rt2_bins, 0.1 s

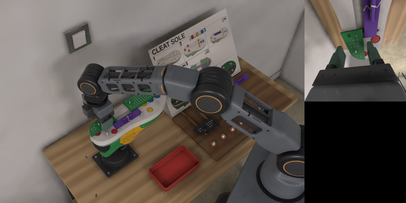R 640 154 229, 0 0 -100, -95 31 0, 59. Camera 141 633 1118, 34 -54 -77, -85 -52 -1

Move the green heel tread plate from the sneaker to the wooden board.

0 128 128 126 128 128 128 95
